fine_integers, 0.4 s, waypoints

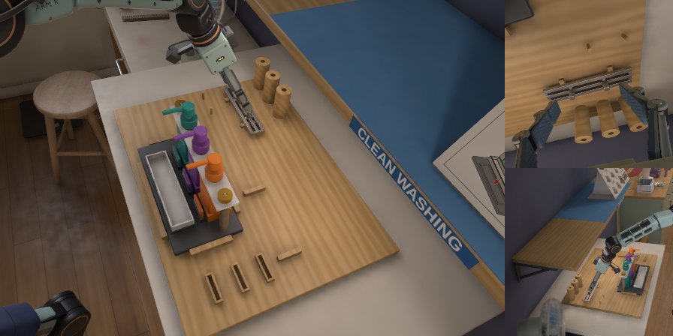R 739 99 91, 39 -13 -91, 33 94 0, 104. Base. Camera 250 -398 671, 48 41 -78, 72 -69 8
73915,9948,9078,4541,26787,-943,10393,0,0,0

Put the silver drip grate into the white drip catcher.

74065,9806,8891,4532,26712,-950,10392,-2,5,1
